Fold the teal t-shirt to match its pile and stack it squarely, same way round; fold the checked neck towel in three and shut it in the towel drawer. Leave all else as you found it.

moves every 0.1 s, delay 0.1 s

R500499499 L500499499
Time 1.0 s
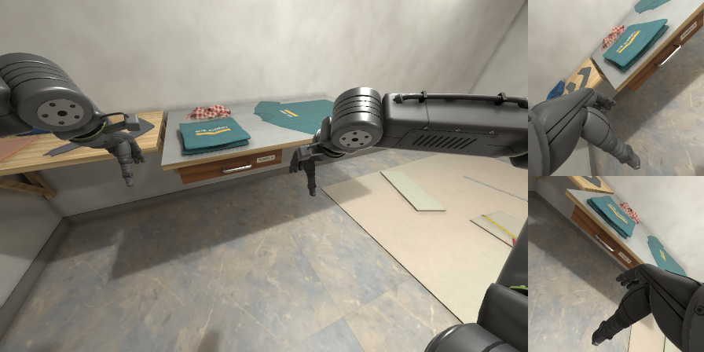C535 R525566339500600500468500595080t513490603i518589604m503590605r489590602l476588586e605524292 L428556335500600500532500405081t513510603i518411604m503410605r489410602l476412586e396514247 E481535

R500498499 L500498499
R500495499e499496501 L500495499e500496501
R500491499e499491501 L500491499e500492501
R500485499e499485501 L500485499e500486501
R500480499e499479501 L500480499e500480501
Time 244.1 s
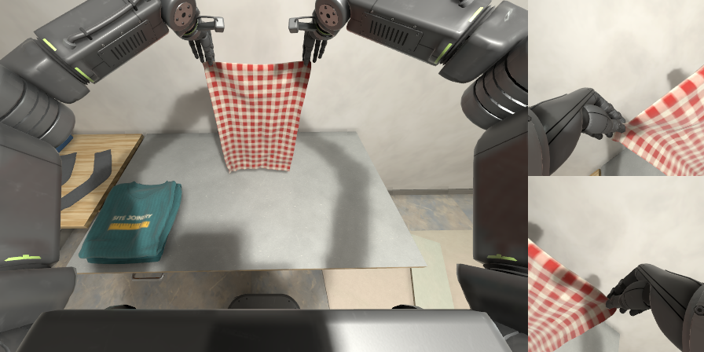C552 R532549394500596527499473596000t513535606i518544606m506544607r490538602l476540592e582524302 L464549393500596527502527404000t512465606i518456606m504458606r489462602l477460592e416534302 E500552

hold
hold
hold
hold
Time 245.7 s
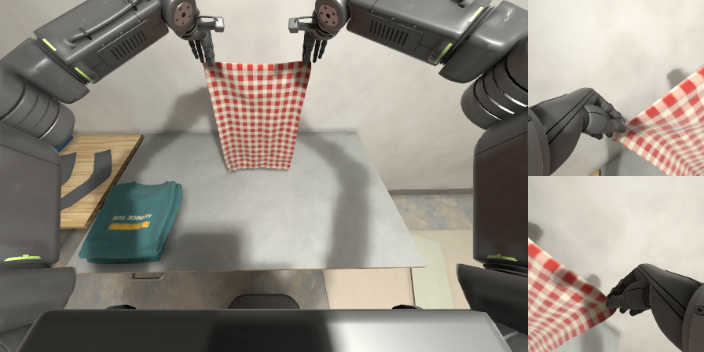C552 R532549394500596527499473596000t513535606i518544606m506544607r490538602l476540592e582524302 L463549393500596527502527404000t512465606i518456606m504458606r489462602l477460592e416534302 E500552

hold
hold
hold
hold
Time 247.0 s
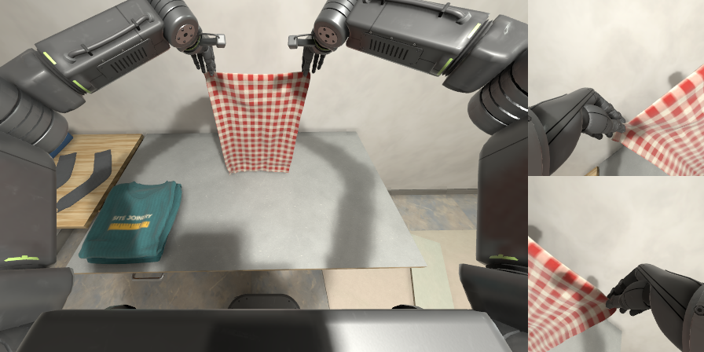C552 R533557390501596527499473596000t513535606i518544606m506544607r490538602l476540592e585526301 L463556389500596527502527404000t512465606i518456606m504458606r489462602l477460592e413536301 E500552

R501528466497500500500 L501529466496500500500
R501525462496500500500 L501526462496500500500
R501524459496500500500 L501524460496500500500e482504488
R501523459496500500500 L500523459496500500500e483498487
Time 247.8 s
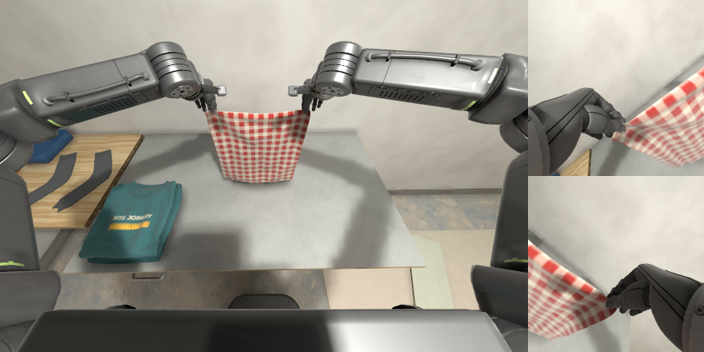C552 R533574368501598520499480598000t513535606i518544606m506544607r490538602l476540592e597531296 L464574367500598521502521402000t512465606i518456606m504458606r489462602l477460592e401540294 E500552

R501530466495500500500 L501530466495501500500e491502492
R501531466495500500500 L501530466495501500500e492504493
R501530466496500500500 L501531465495500500500e492502493
R500530466495500500500e507508497 L500530466495500500500e494501494
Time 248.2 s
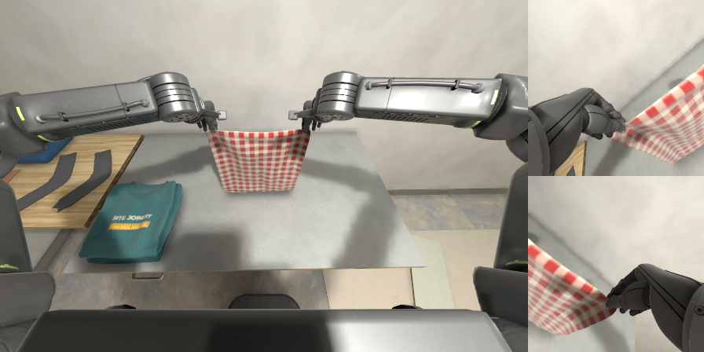C552 R533583358501599515499485599000t513535606i518544606m506544607r490538602l476540592e601534294 L464583357500599516501516401000t512465606i518456606m504458606r489462602l477460592e397540291 E500552

R501530465495500500500e506509497 L500531466495500500500e494503495
R501531466495500500500e505509498 L501530466495500500500e495505496
R501531466495500500500 L501531466495500500500e497502497
R500531467494500500500e502506500 L501531466494500500500e498501498
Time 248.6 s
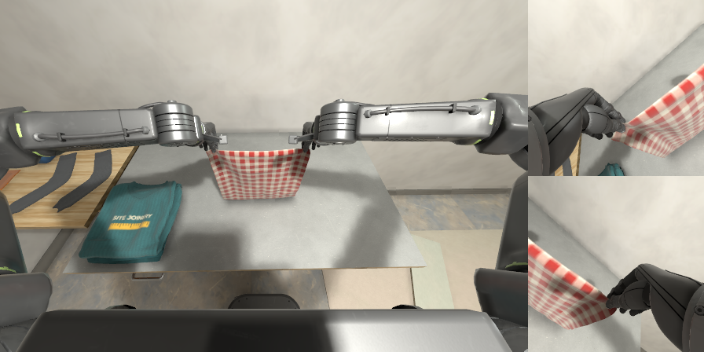C552 R533593347500599511499489599000t513535606i518544606m506544607r490538602l476540592e604537293 L464593346501599511502511401000t512465606i518456606m504458606r489462602l477460592e395541289 E500552

R500531466494500500500e501501500 L501531467494500500500
R501530466494500500500 L500530467494500500500
R501530466494500500500 L500531467494500500500
R501530466494500500500 L500531466494500500500
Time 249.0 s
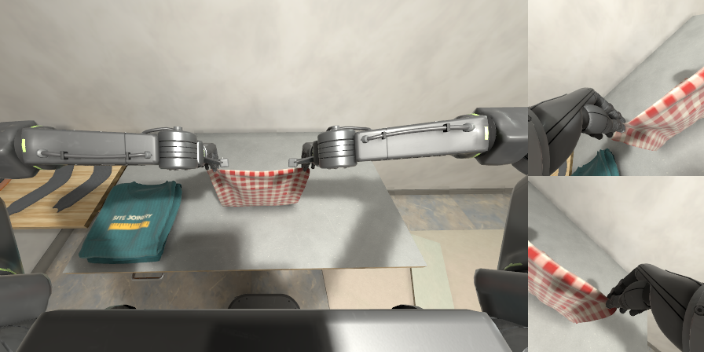C552 R533603337500600505499495600000t513535606i518544606m506544607r490538602l476540592e604538293 L465603336501600505502505400000t512465606i518456606m504458606r489462602l477460592e394542288 E500552

R500531466494500500500 L501531466494500500500
R500531466494500500500 L501530466494500500500
R500530467494500500500e498515504 L501530467494500500500e500513500
R501530466494500500500e498516503 L501530466494500500500e501513501
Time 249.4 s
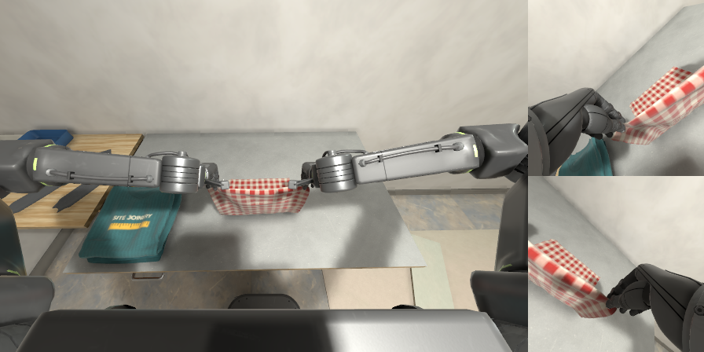C552 R533613327500600498499502600000t513535606i518544606m506544607r490538602l476540592e605543293 L465613326501600499502499400000t512465606i518456606m504458606r489462602l477460592e393547288 E500552

R501530466494500500500e498516503 L500530466494500500500
R501530466494500500500e497518503 L501530466494500500500
R501530466493500500500 L501530466494501500500
R501530466493500499500 L501531466494500500500
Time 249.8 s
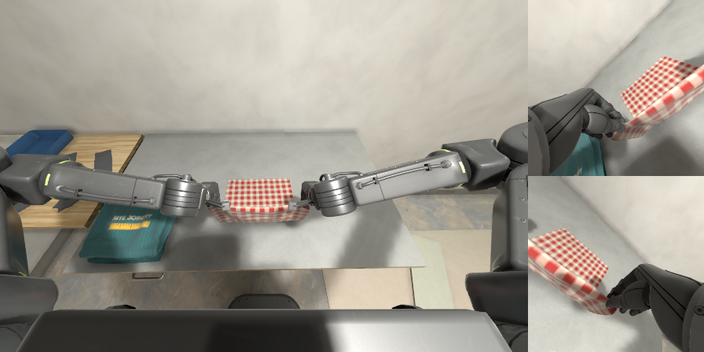C552 R534623316500600492499508600000t513535606i518544606m506544607r490538602l476540592e605548294 L465623315501600492502492400000t512465606i518456606m504457606r489462602l477460592e393552288 E500552

R500530466494500500500 L500530466494500500500
R500529466494500500500 L500529467494500500500
R500525470495500500500 L500525471495500500500
R500520476496500500500e496514502 L501520476495500500500e504512502
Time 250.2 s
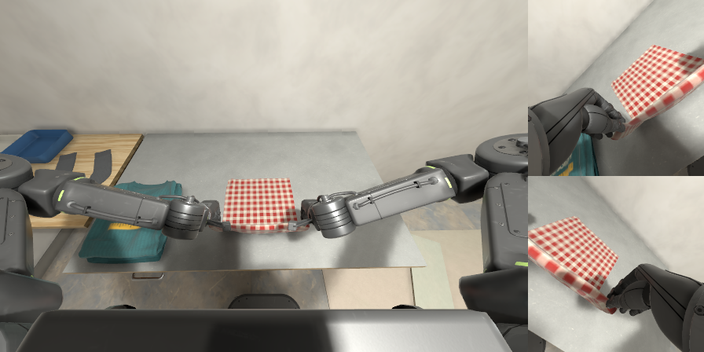C552 R534632306500599485499515599000t513535606i518544606m506544607r490538602l476540592e604555295 L465632305501599486501486401000t512464605i518456606m504457606r489462602l477460592e393558288 E500552

R500513484497500500500 L501513484
hold
hold
hold
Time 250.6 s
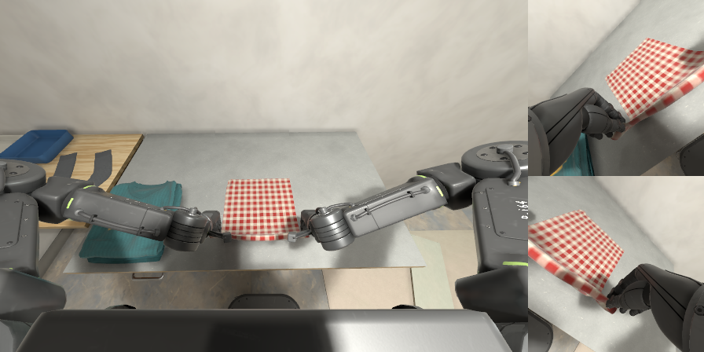C552 R534637301500598482499518598000t513535606i518544606m506544607r490538602l476540592e603559296 L465637300501598482502482402000t512464605i518456606m504457606r489462602l477460592e394562288 E500552

L500499499
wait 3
R501499500
L500500500
hold
R500500499
hold
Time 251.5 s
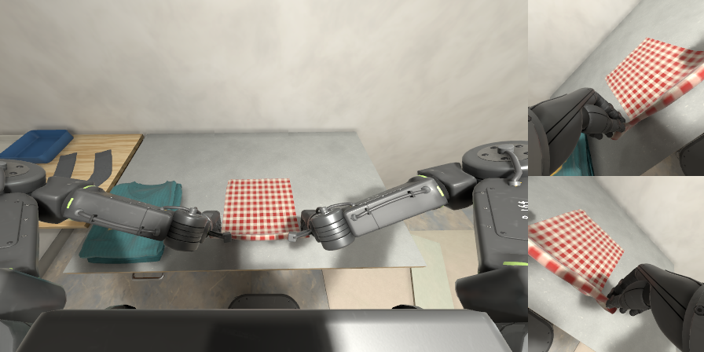C552 R534636301500598482499518598000t513535606i518544606m506545607r490538602l476540592e603559295 L465637300501598482502482402000t512464605i518456606m504457606r489462602l477460592e394562288 E500552

L500499499
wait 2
R500505496 L500505495
R500512493499500500500 L500512492499500500500
R500521490498500500500 L500521490498500500500
R500527490497500500500 L500527491497500500500
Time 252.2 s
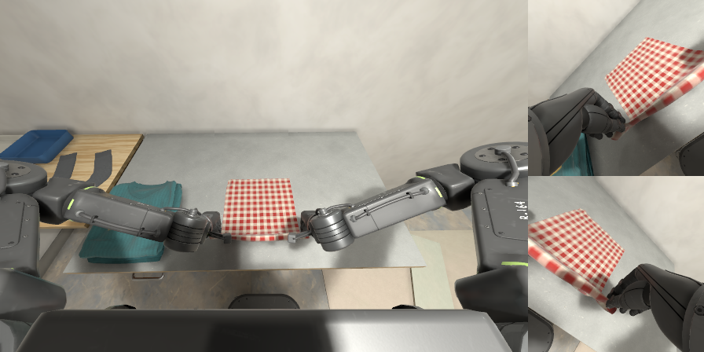C552 R534638300501598482499518598000t513535606i518544606m506545607r490538602l476540592e603560296 L465638300501598482502482402000t512464605i518456606m504457606r489462602l477460592e394563288 E500552

R500529493 L500530494
R501529499e493515502 L500530498e507514503
R501527508500500500500 L499527508501500500500
R500525517502500500500 L499525517502500500500
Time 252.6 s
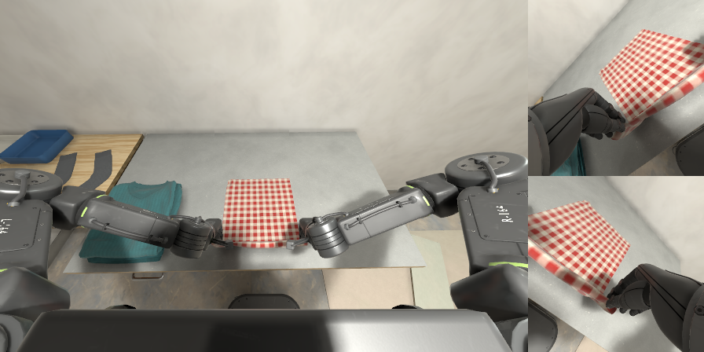C552 R534647298501598479499521598000t513535606i518544606m506545607r490538602l476540592e601566296 L465647298501598479502479402000t512464605i518456606m504457606r489462602l477460592e396568288 E500552

R499522525504500500500 L498521525504500500500
R499518529505500500500 L498518529505500500500
R499515530506500500500 L498514531506500500500
R499512532507500500500e492503505 L498512532507500500500e507502506
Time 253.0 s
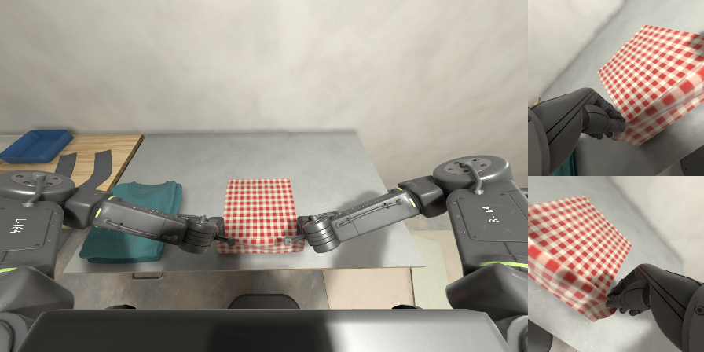C552 R534654305501598482499518598000t513535606i518544606m506545607r490538602l476540592e599569297 L465654304501598482502482402000t512464605i518456606m504457606r489462602l477460592e398571290 E500552

R499511531508500500500e492504505 L498511531508500500500
R500511531509500500500e492505504 L498511531509500500500
R499513530510500500500 L499512530509500500500
R499515528510500500500e494516499 L499515529510500500500
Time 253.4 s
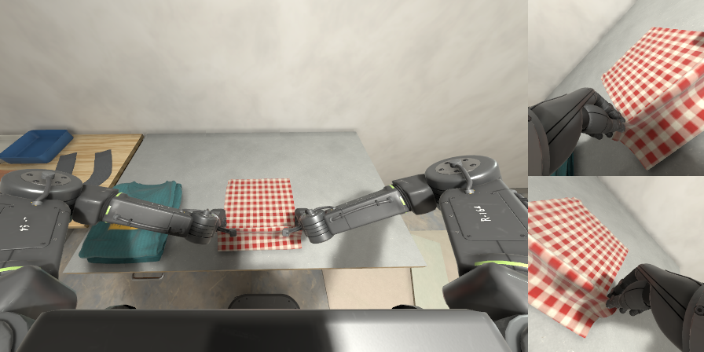C552 R533658315501599489499511599000t513535606i518544606m506545607r490538602l476540592e596570298 L464658315501599490502490401000t512464605i518456606m504457606r489462602l477460592e400572291 E500552

R499518526510500500500e496522495 L499518527510500500500
R500521525510500500500 L498521525511500500500
R500523524511500501500 L498523523511500500500
R500524521511500501500 L498524521512500500500
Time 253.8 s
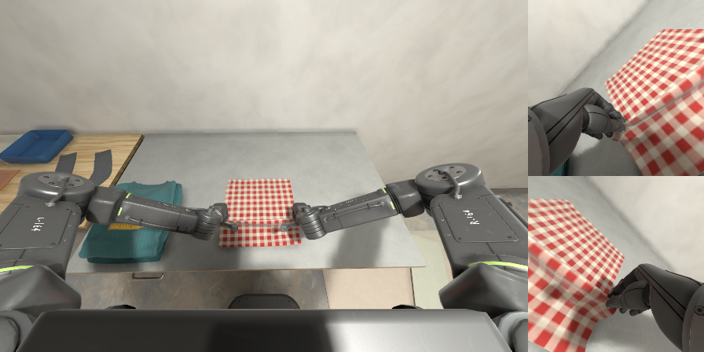C552 R533664325501600500499501600000t513535606i518544606m506545607r490538602l476540592e595576297 L464664324501600500502500400000t512464605i518456606m504457606r489462602l477460592e403575292 E500552

R500522517511500500500 L499522517510500500500
R500518512509500500500 L499518512509500501500
R500511507 L499511507
hold
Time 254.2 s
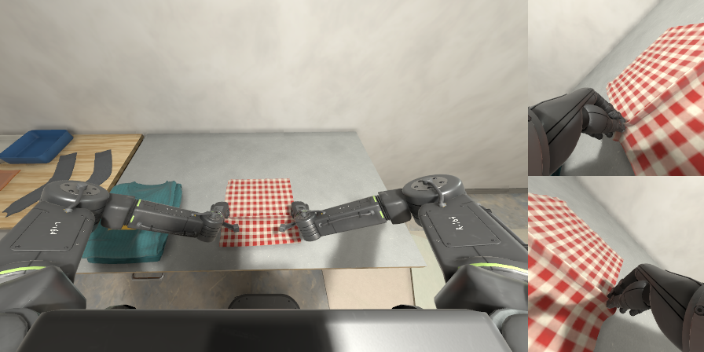C552 R533671331501599511499489599000t513535606i518544606m506545607r490538602l476540592e592583296 L463671331500599511501511401000t512464605i518456606m504457606r489462602l477460592e406582291 E500552

R500501500502500500500t505539479 L500501501502500500500
hold
hold
hold
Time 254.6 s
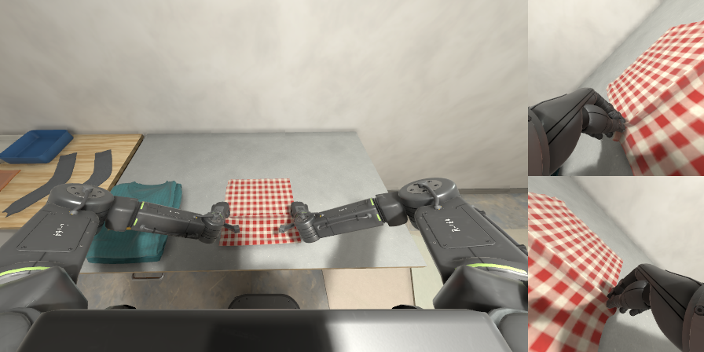C552 R533672332500599513499487599000t513535606i518544606m506545607r490538602l476540592e591584295 L463672332500599514501514401000t512464605i518456606m504457606r489462602l477460592e406583291 E500552

hold
R501503498503500500500 L499503497503500500500
R501507496506500500500 L500507495506500500500e504509498
R501512494508500500500 L500512493507500500500e506513497
R501514494 L500514493506500500500
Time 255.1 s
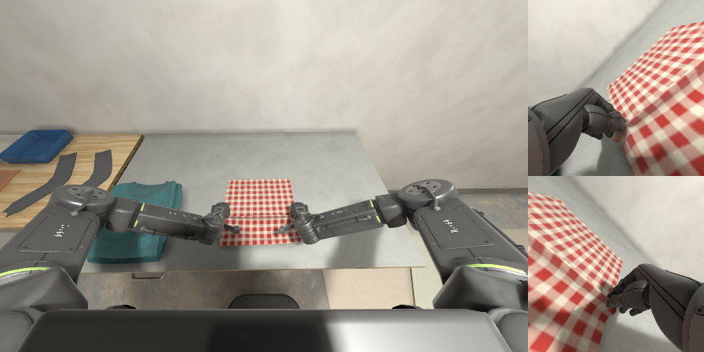C552 R533673332501599516499484599000t513535606i518544606m506545607r490538602l476540592e591585295 L463673332500599516501516401000t512464605i518456606m504457606r489462602l477460592e407584291 E500552

R501514495500500500500e499514492 L500514496500500500500
R501513499492500500500 L500513498493500500500
R501510501486500500500 L500509501487500500500
R500507502484500500500 L500506502484500500500
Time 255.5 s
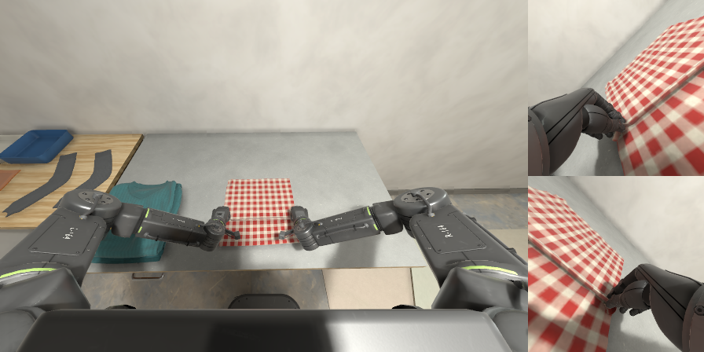C552 R533677331501598519499481598000t513535606i518544606m506545607r490538602l476540592e590589293 L463677330500598520501520402000t512464605i518456606m504457606r489462602l477460592e408587290 E500552

R500503502488500500500
L499503501492500500500
hold
hold
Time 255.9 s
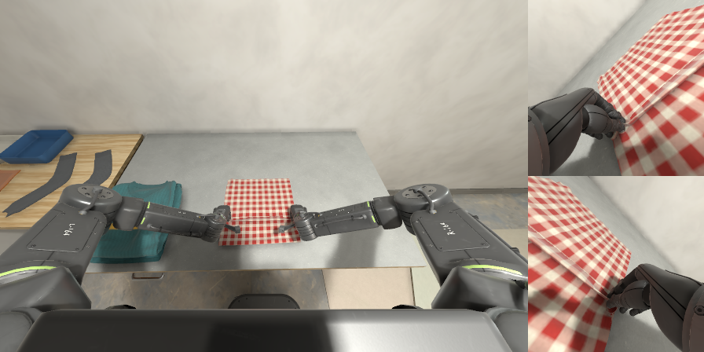C552 R533679331501600504499496600000t513535606i518544606m506545607r490538602l476540592e590587294 L463679331500600505501505400000t512464605i519456606m504457606r489462602l477460592e409585292 E500552

hold
hold
R500501500t505538480i498479490 L500501500t505463480i496522489
R500501501t503525488i499489495m498494495r499507502l498506501 L499501501t503475488i498513494m500503496r499493501l498494501
R500501502t500499499i500508500m498510499r499517502l497518502 L499501502t501501498i499493500m499487500r499482501l497482502
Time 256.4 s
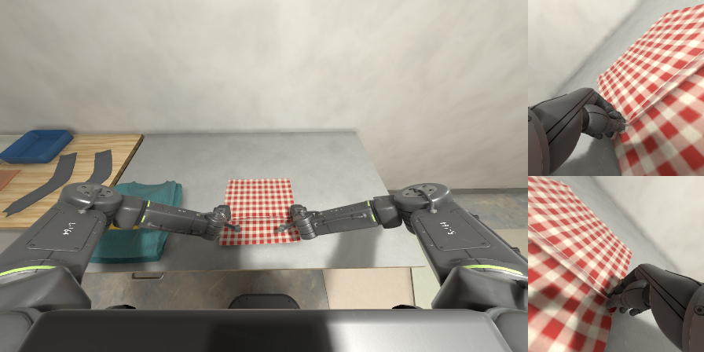C552 R533679332501600503499497600000t513535606i518544606m506545607r490538602l476540592e590587295 L463679331500600504501503400000t512464605i519456606m504457606r489462602l477460592e409585293 E500552

R500501503t500484499i500518500m498520498r499526501l500527500 L499500503t500518500i499481500m500480500r500475500l498476500
R501501504t500478499i499521499m499519499r501519500l502520499 L500500504t501523500i499481500m500483500r501479499l501479499
R500500504t500472498i499517499m499513499r501508499 L501499504t500523500i499483499m501487499r501489499
R500500504t500476497i500508499m500505500r501505499l502505499 L501499504t500515499i499493499r500495499l502494499
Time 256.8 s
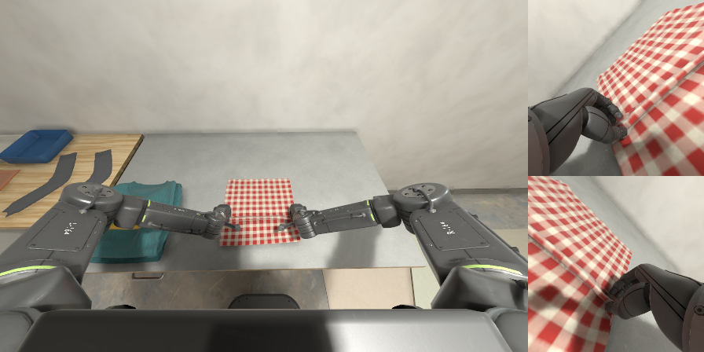C552 R533679332501600503499497600022t513526604i518560606m503562605r489562604l475564593e590587295 L463679332500600503501503400024t513476605i518440606m503439606r489438603l475437593e410585293 E500552

R500500504t500482497i500502500l501503499 L500499504t499510498
R501500504 L500499504t500503500m500499500
R501499504t500497500i500499500 L500499504t500499500e504497504
R500499504t500501501 L500499504t500497501
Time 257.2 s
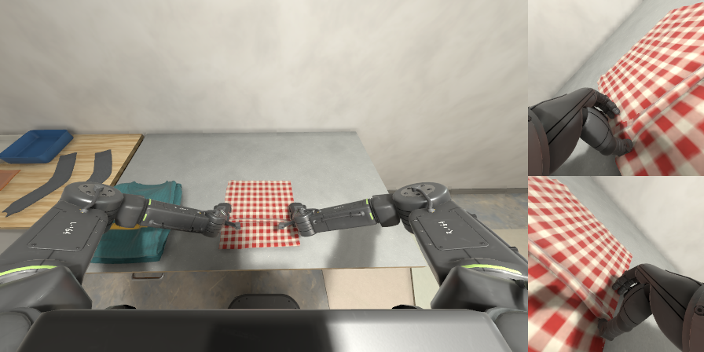C552 R533679334501600503499497600051t513504602i518567605m503567605r490566603l477568592e589587295 L463679333500600503501503400045t513491604i517433605m504433605r489434602l477431592e410585293 E500552

R500499504t500505501 L500499504
R500499504t500506500 L500500504
R500499504t499506500 L500500504t500499500
R500500504t499500501 L500500504
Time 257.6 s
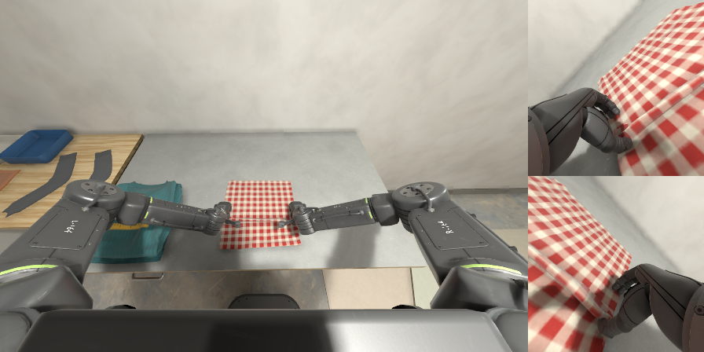C552 R533680335501600503499497600048t513506602i518566605m503567605r490567603l477569592e589587295 L463679335500600503501503400043t513489605i517433605m504433605r489433602l477431592e411584294 E500552

R500499505t500504502 L500499505
R500496506t501512501i500493500m500496500r500495500l500494500 L500496506
R500492507t502524497i500487498m500493498r500494500l500493500 L500492507
R500486510499500500500t502525495i500486497m500492498r500493500l500493500e499488507 L500485510499500500500
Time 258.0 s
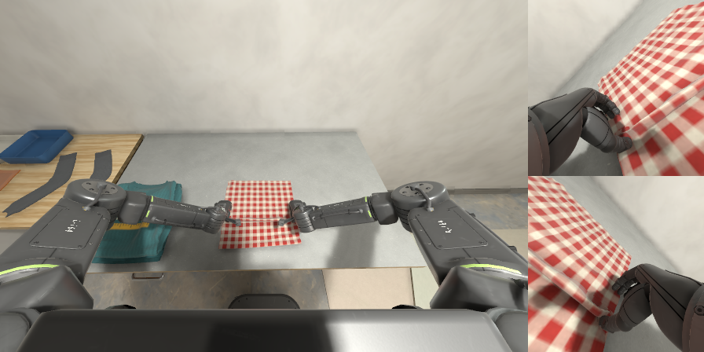C552 R533679337501600503499497600042t513511604i518565605m503566605r490566603l477567592e588587295 L463679337500600503501503400042t513488605i517433605m504433605r489433602l477431592e411584294 E500552

R500480514498500500500t501513497i500491498m500493499r500492499l500493500e500483509 L500480514
R499475521497500500500t498487503i500509502m500504502r500503500l500504500e498479512 L500474521498500500500
R499473528t498480504i500515503m500508502r500509500l500508500e497478512 L500473528497500500500
R499476536498500500500r500509500e492480513 L500475536
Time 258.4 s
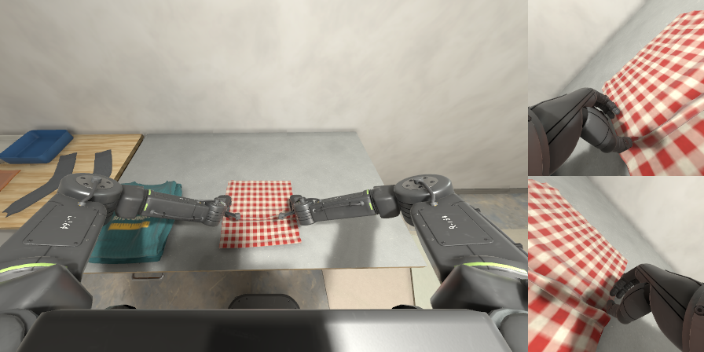C552 R533675340501600502499498600010t514532601i518552603m503558604r490558602l477559592e588583298 L463675340500600502501502400042t513488605i517433605m504433605r489433602l477431592e411580296 E500552

R500481541i500505500l500504500e487484513 L500481541
R500488545e481491513 L499488545
R500494546e477496512 L499493546
R499499542e476500510 L500498542
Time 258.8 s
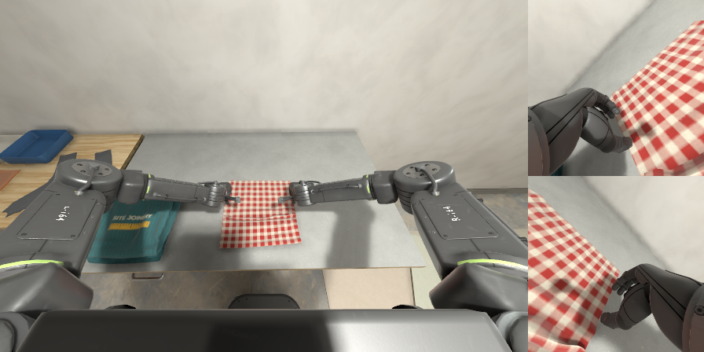C552 R533668353501600499499501600041t512513604i518566605m503566606r489567602l476569592e585577302 L463668353500600500501500400042t513488605i517433605m504433605r489433602l477431592e414574300 E500552

R500501536e477503508 L500501536
R500501523e483503505 L500501523
R500500512 L500501512
hold
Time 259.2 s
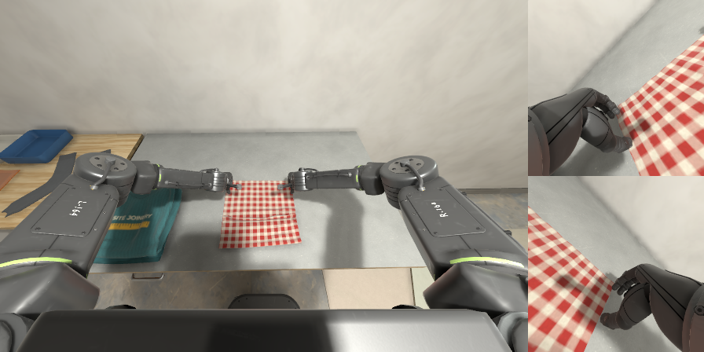C552 R533668365501600499499501600041t512512604i518566605m503566606r489567602l476569592e579577304 L463668365500600499501499400042t513488605i517433605m504433605r489433602l477431592e420574303 E500552

hold
hold
hold
R501500487t500502500i500499500m500499500r500496500l500497500 L500500487t500499500i500501500r500503500l500504500
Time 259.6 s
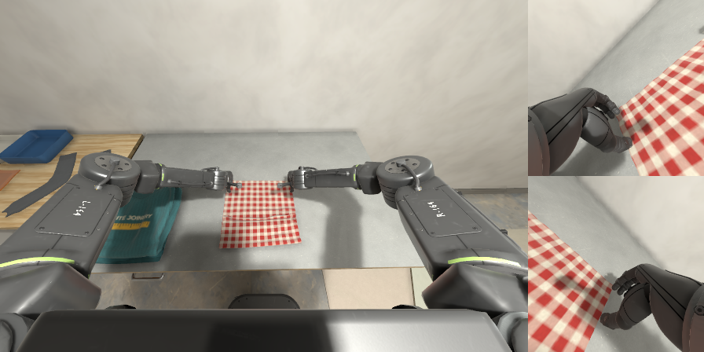C552 R533668367501600499499501600041t512512604i518566605m503566606r489567602l476569592e578577304 L463668366500600500501500400042t513488605i517433605m504433605r489433602l477431592e421574303 E500552

R501500474500499500500t501509499i500496499m500497499 L500499473t500490499i500505500m500503500
R501500454t500502500i500498500m500497500r500498500l500499500 L500499453499499500500t500498500i500502500m500502500r500502500l500500499
R501499440499498500500t500506500i500497500m500498500r500499500l500499500e528501488 L501499438t500493499i500504500m500503500l500501500
R501499431t501513497i500493499m500496499e530500486 L502500429t500502500i501500500
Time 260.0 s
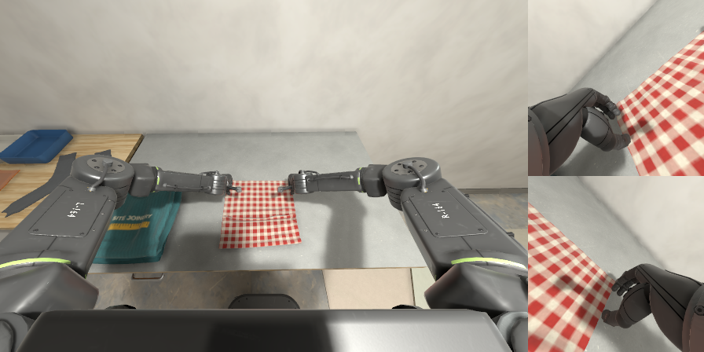C552 R533668361501600500498500600034t513517604i518564605m503564605r490564602l476566592e582577302 L463668360500600500502500400035t513483604i517436605m504435605r489436602l477434592e417574301 E500552

R501500430498497500500t500498500i500499500m500499500e527501486 L502501426499499500500l500501500
R501501431m500501501e524504485 L502501427498499499500i500499500
R501502433497497501500m500502501e521506485 L501502427497499499500
R501506435497497501500m500501500e517509485 L501506429
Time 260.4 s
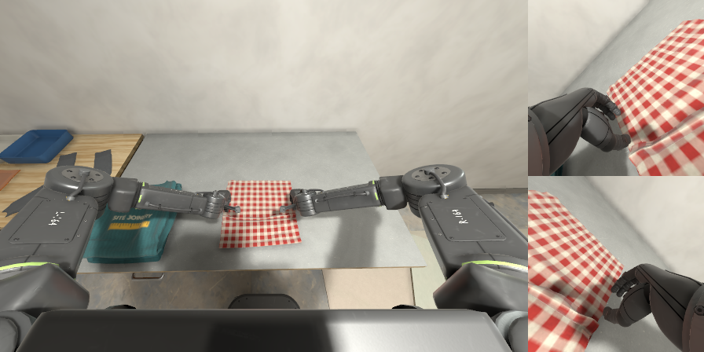C552 R533668340501600499496501600030t513519604i518561605m503562605r490564602l476566592e591578298 L463668338500600499503499400035t513484604i518437606m504437605r489436602l477435592e408576296 E500552

R501510438497497501500i500501500e513513485 L501511431497500500500
R501515448497498500500e507515487 L501515442
R500517459498498500500e502515490 L501517454497500500500e497520486
R500513475498499500500 L501513471
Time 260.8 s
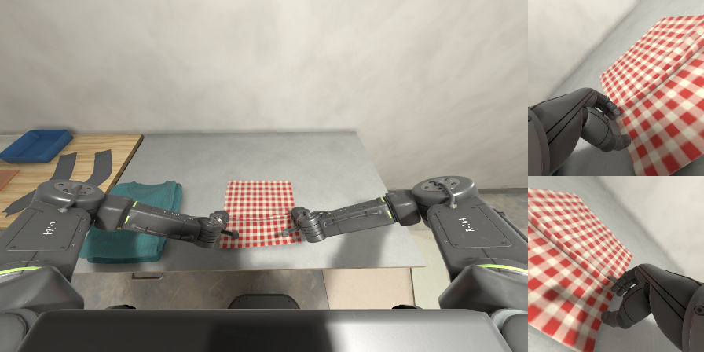C552 R534671321500600496493504600035t513515604i518563605m503563605r490564602l476566592e596581294 L463671317501600497503497400035t513484604i517437605m504437605r489436602l477435592e404581291 E500552

R500508487
L500503494
hold
hold
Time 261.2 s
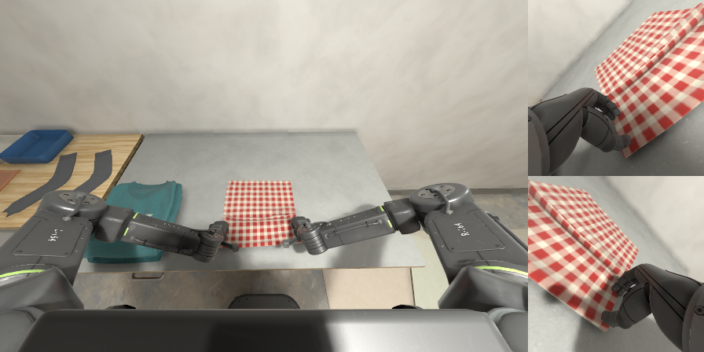C552 R534675315500600494492506600035t513515604i518563605m503563605r490564602l476566592e596584292 L464675310501600495503495400035t513484604i517437605m504437605r489436602l477435592e403585288 E500552

hold
R500505499502500500500 L500505499502500500500
R499510499505500500500 L500511499505500500500
R499515499507500500500 L500515499507500500500
R499516500507500500500 L500516500507500500500
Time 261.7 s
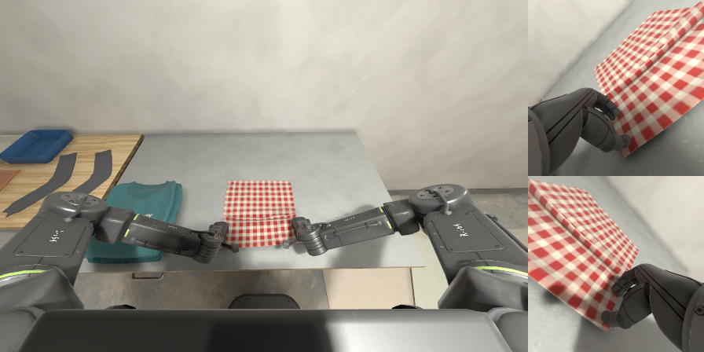C552 R534676315500600496492504600035t513515604i518563605m503563605r490564602l476566592e596585292 L464676310501600496503496400035t513484604i517437605m504437605r489436602l477435592e403586287 E500552

R500512499505500500500 L500512499
L500507499503500500500
hold
R500502499
